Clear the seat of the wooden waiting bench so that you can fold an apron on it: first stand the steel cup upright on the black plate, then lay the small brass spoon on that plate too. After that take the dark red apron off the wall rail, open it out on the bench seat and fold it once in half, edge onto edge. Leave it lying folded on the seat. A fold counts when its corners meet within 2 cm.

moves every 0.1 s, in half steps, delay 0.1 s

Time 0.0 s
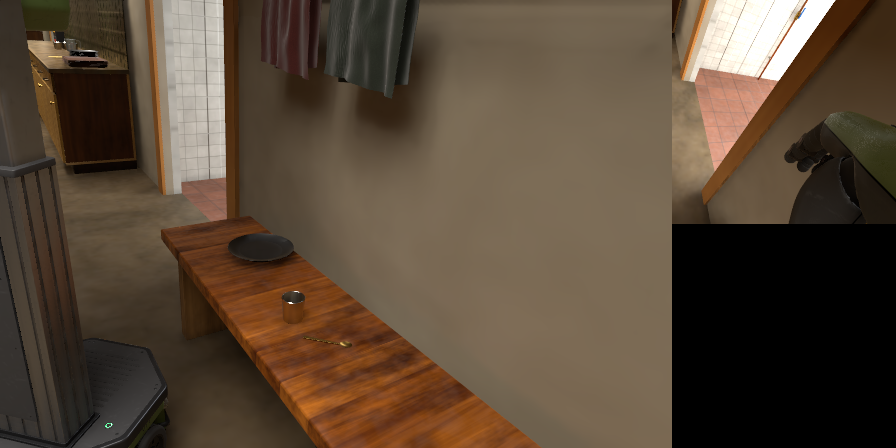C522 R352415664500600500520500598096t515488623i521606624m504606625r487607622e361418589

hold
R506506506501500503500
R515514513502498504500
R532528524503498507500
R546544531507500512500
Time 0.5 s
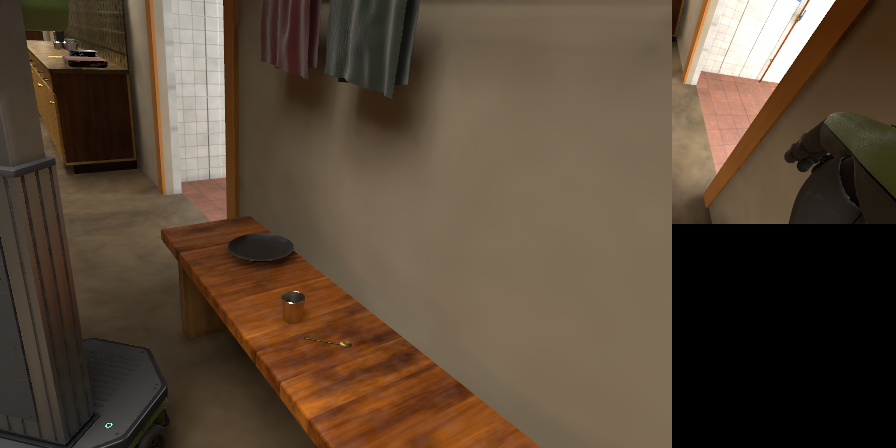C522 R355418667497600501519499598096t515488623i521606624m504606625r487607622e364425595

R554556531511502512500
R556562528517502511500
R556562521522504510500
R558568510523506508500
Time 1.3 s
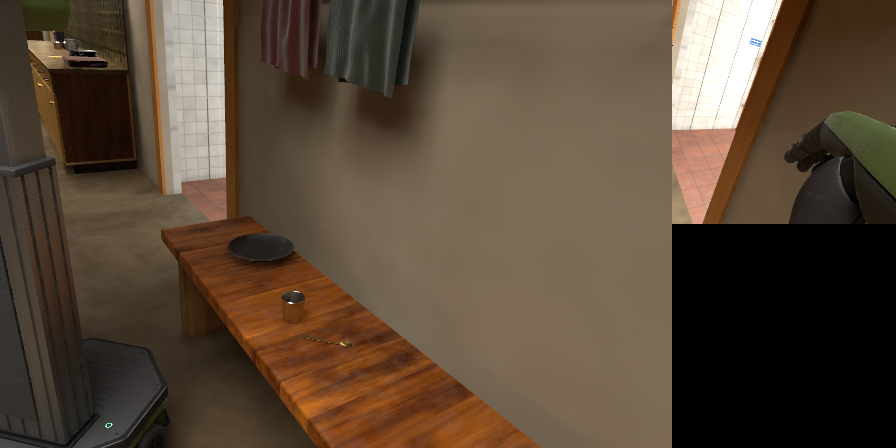C522 R381449674486592538530468590096t515488623i521606624m504606625r487607622e380481610

R573608474538520501500
R572610469539522500500
R571614463538522497500
R569614459535520495500
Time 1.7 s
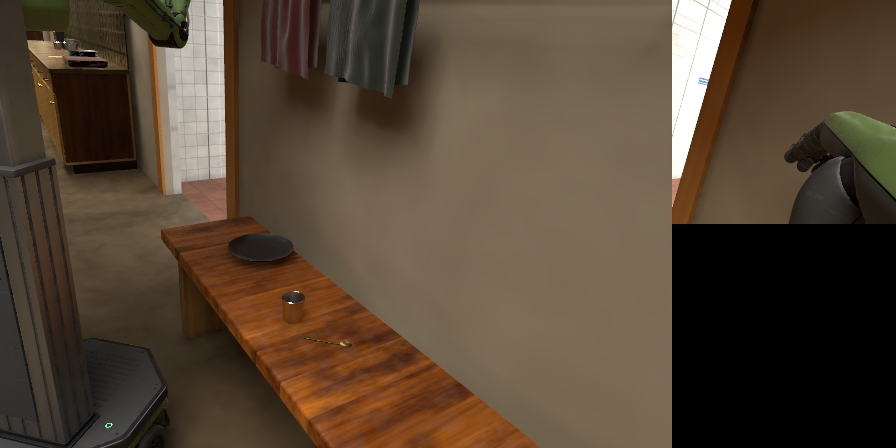C522 R397472669494576565543443571096t515488623i521606624m504606625r487607622e388519595

R566612456531516494500
R566612453529514493500
R564608452526508491500
R564604449519500489500
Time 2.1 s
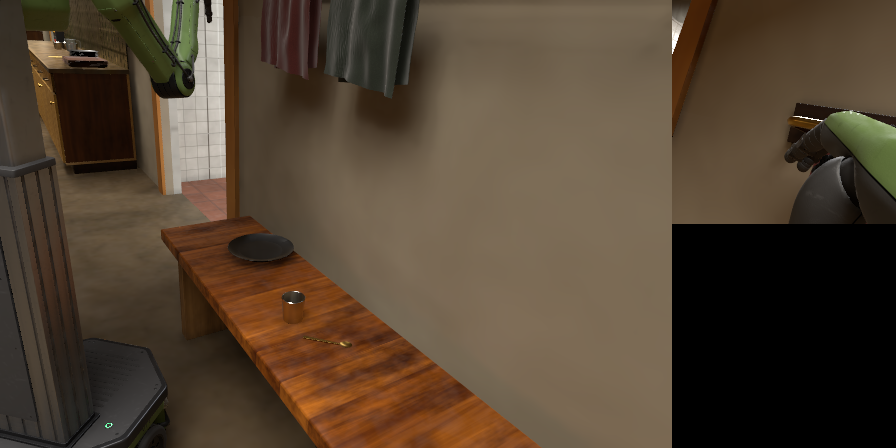C522 R412496660505560580545427552096t515488623i521606624m504606625r487607622e401544563

R562600448515494488500
R560598447510486490500
R561594445502478489500
R561590442495472489500
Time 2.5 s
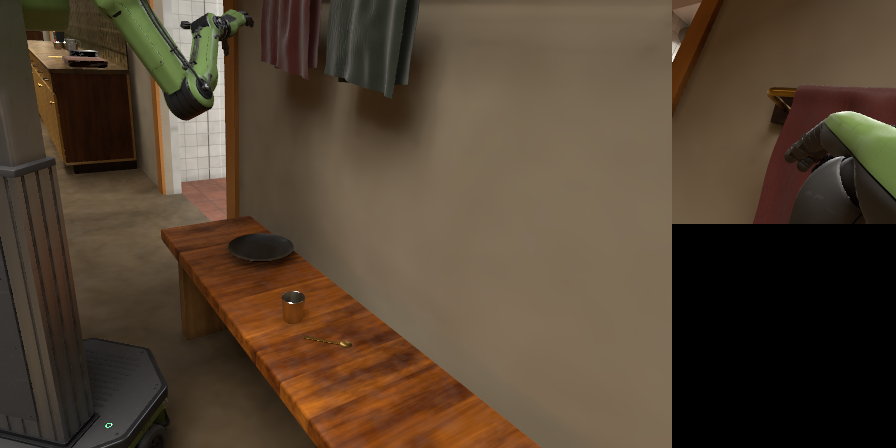C522 R426517648501554584534420550096t515488623i521606624m504606625r487607622e424541528

R559584441490468490500
R561580438484464492500
R563576432480462494500
R563572424476462496500
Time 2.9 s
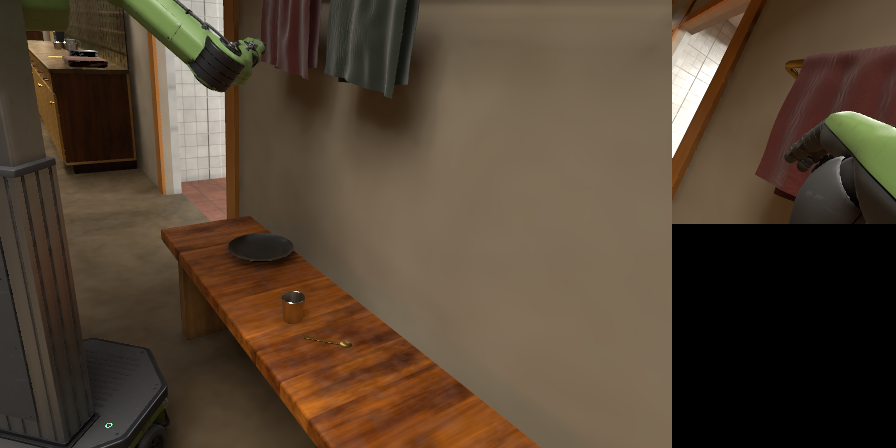C522 R437533636486561578516424563096t515488623i521606624m504606625r487607622e440524512

R562566416473464496500
R563560407471466497500
R563554400471468497500
R561548396471472497500
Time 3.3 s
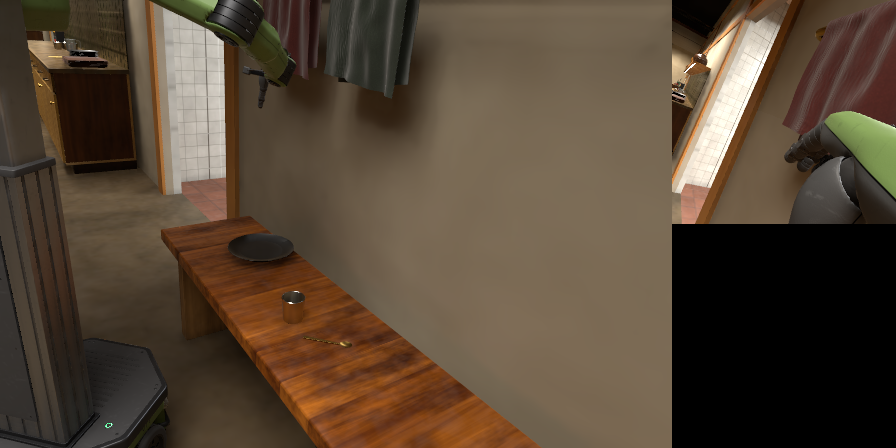C522 R452550613468577555493440580096t515488623i521606624m504606625r487607622e453496507

R558544392470476499500
R556540388470478499500
R555536387469480496500
R553530386468482493500
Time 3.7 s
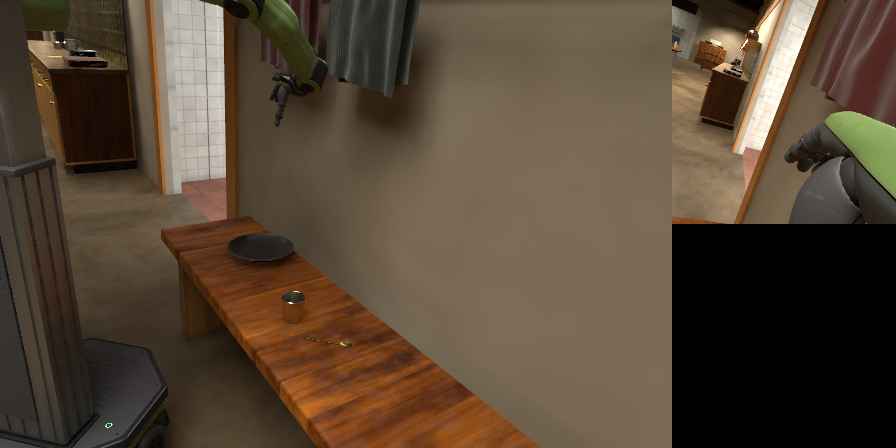C522 R464558592462586533480457588096t515488623i521606624m504606625r487607622e455487508

R553526386468484493500
R551524385467484492500
R548522390467484492500
R544516399470486491500
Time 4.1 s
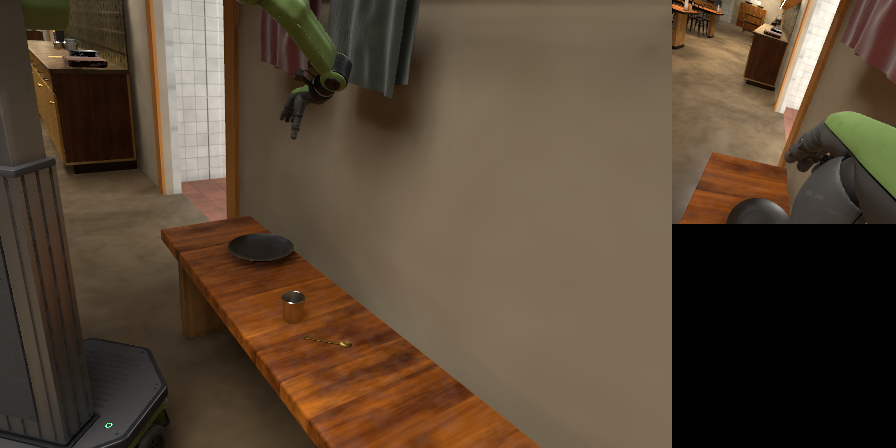C522 R477565563465594504466484593096t515488623i521606624m504606625r487607622e457479513

R536512418474490492500
R523506441480492494500
R513504463489496495500
R505502486495498497500
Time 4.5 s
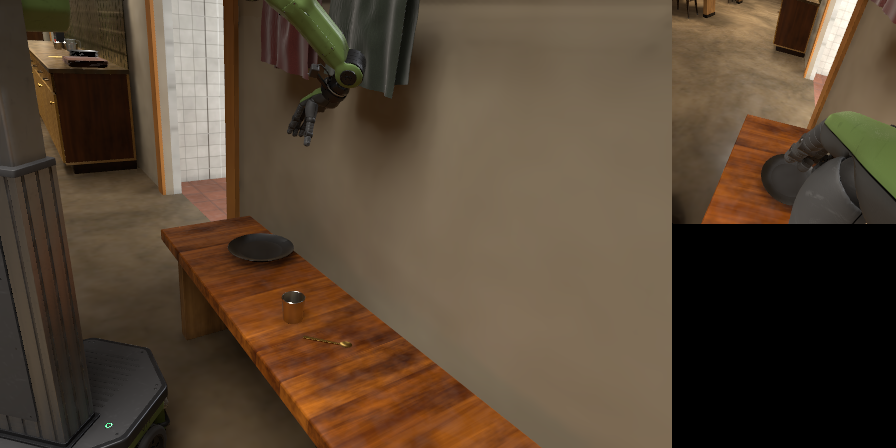C522 R483566549469595489460498592096t515488623i521606624m504606625r487607622e457478516

hold
hold
R498500499
hold
R498502499
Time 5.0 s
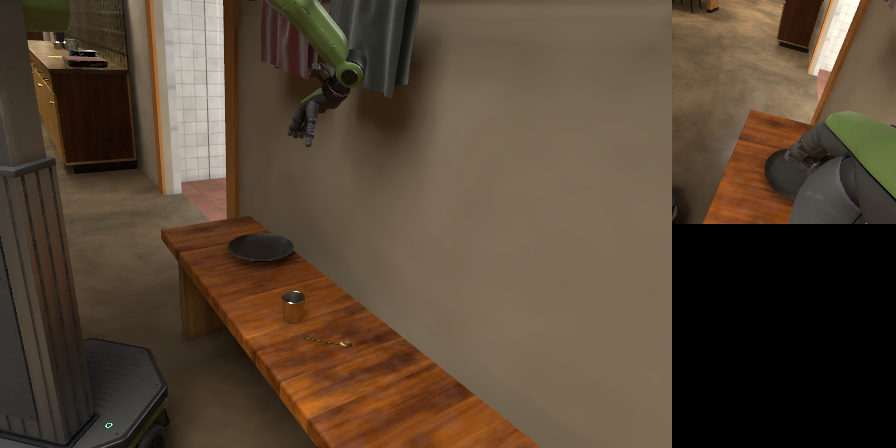C522 R483566548470595487460499592096t515488623i521606624m504606625r487607622e457478516

R500508500e500506500
R500516500e500516500
R500522500e500524500
R500528500e500528500
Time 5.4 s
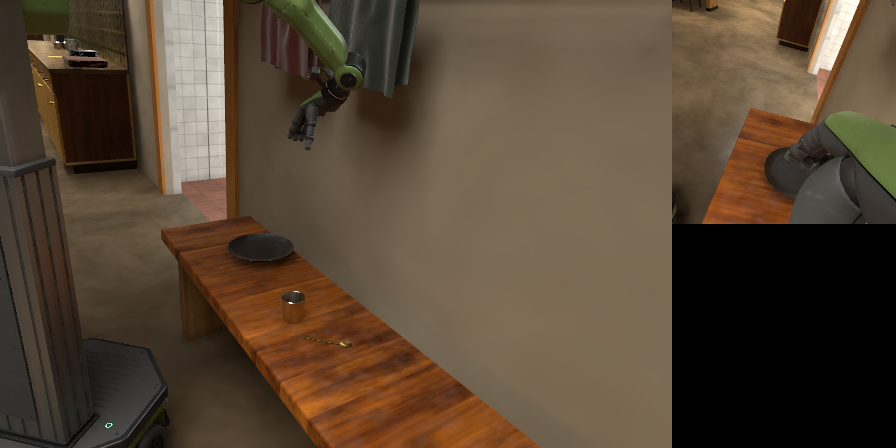C522 R483569548471595488460500592096t515488623i521606624m504606625r487607622e457479516

R500534500e500536500
R500540500e500540500
R500546500e500542500
R502552501e500544500
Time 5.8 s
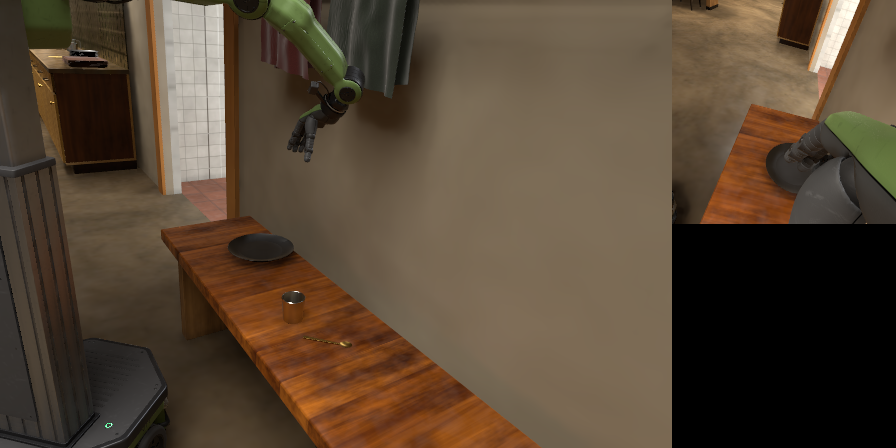C522 R483577548471595488460500592096t515488623i521606624m504606625r487607622e457487516

R502552501e500544500
R500550500e500544500
R502546501e500544500
R502546501e500544500
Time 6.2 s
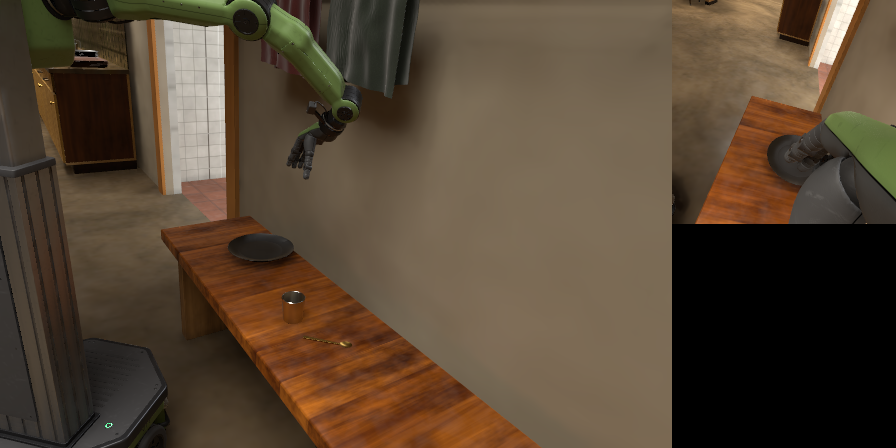C522 R483588548471595487460500592096t515488623i521606624m504606625r487607622e457497516

R502546501e500544500
R502548501e500544500
R502548501e500544500
R502546501e500544500
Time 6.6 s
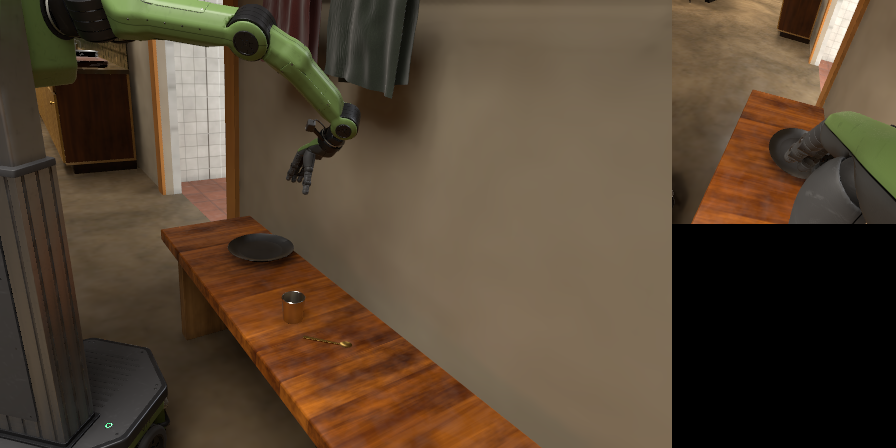C522 R483598548472595488460500592096t515488623i521606624m504606625r487607622e457507516

R502546501e500544500
R502546501e500544500
R502548501e500544500
R502544501e500542500
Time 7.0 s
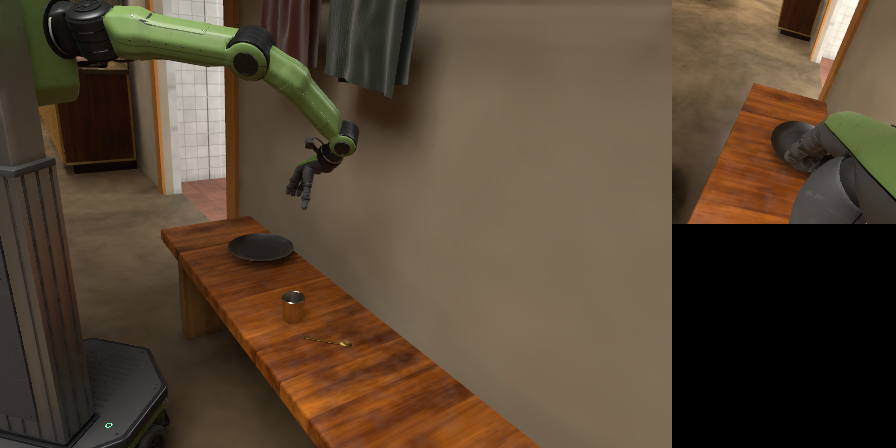C522 R483608548471595488460500592096t515488623i521606624m504606625r487607622e457517516

R502544501e500544500
R502546501e500544500
R502548501e500544500
R502548501e500544500
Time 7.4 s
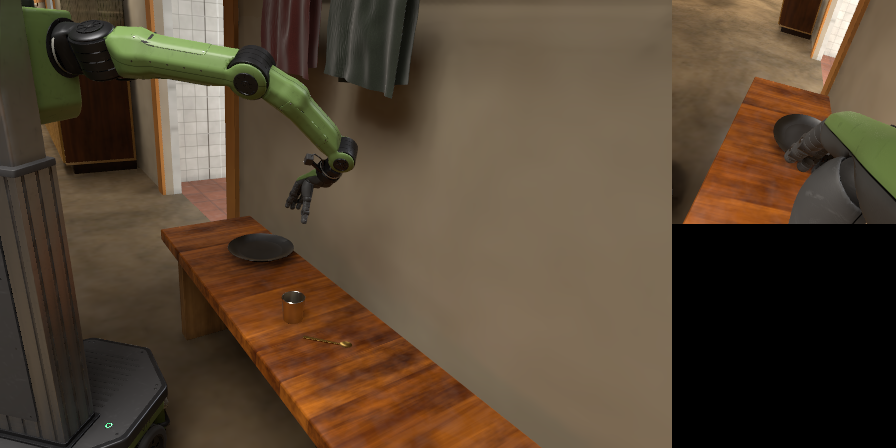C522 R483618548471595488460500592096t515488623i521606624m504606625r487607622e457527516

R502544501e500544500
R502544501e500544500
R502546501e500544500
R502546501e500544500
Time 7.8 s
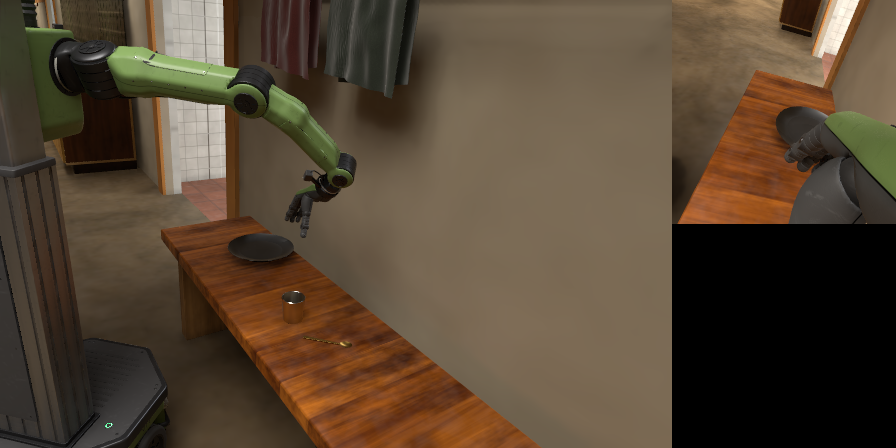C522 R483628548471595488460500592096t515488623i521606624m504606625r487607622e457537516

R503548499e500544500
R503548499e500544500
R500546500e500544500
R500546500e500544500
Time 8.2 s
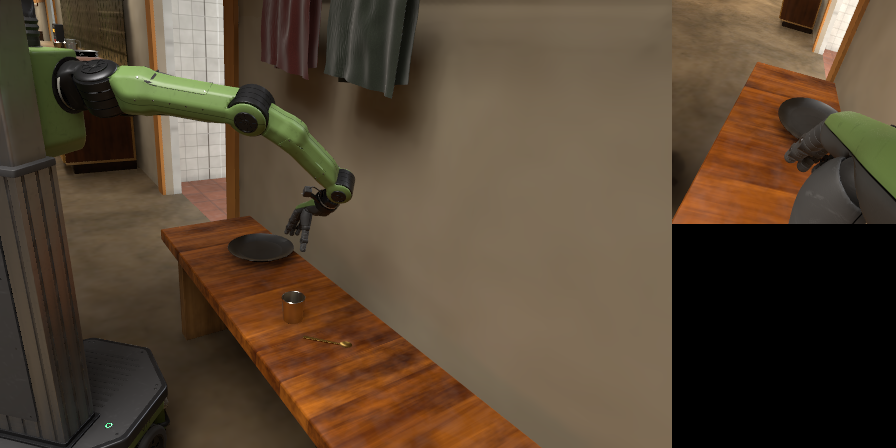C522 R483638548472595488460500592096t515488623i521606624m504606625r487607622e457547516

R502546501e500544500
R502546501e500544500
R502546501e500544500
R502546501e500544500
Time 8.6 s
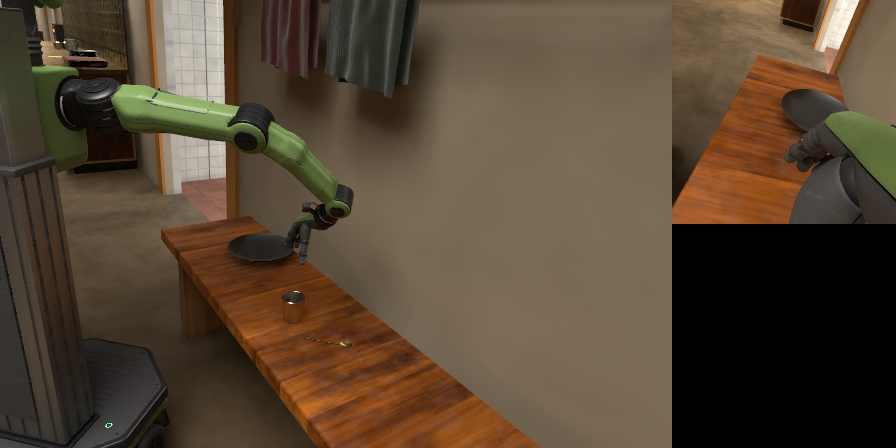C522 R483648548471595488460500592096t515488623i521606624m504606625r487607622e457557516

R502548501e500544500
R502546501e500544500
R502542501e500544500
R502538501e499542502
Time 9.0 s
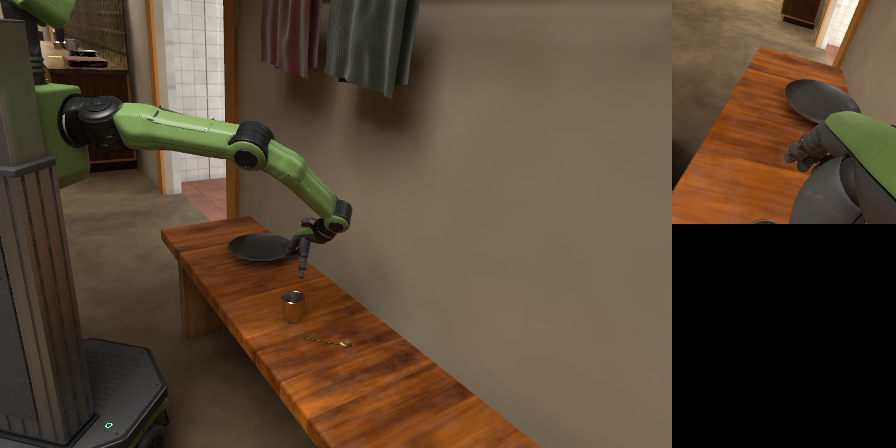C522 R483658548471595488460500592096t515488623i521606624m504606625r487607622e457567516

R502534501e501542503
R500528500e500532500
R500520500e500520500
R498512499e500512500
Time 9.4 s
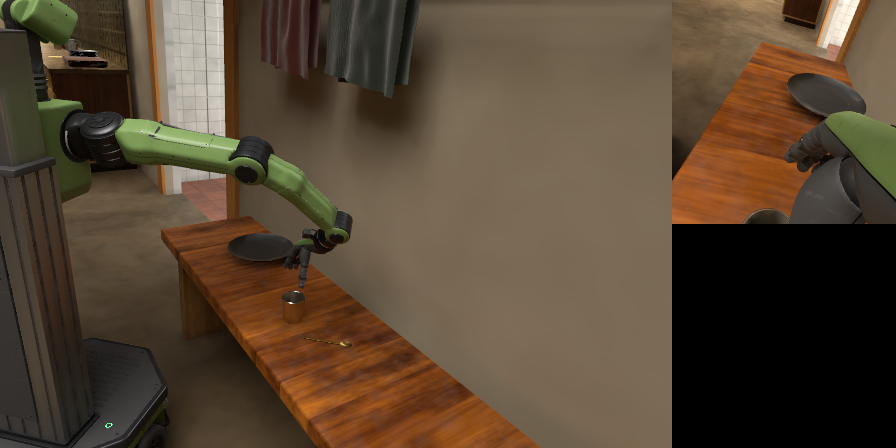C522 R483665548470595488460500592096t515488623i521606624m504606625r487607622e457576516

R498506499e500506500
hold
hold
R500504500
R500512500e500512500
